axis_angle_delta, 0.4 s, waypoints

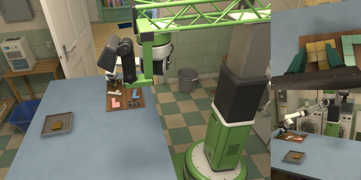R 581 -531 874, 6 -63 -77, -100 -9 0, 52. Base. Camera 452 750 1693, -2 -81 -59, -99 8 -7

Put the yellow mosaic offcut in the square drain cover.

position: 0.1 0.1 1.1; rotation: 0.10 0.23 0.97 0.5; gripper: 4.2
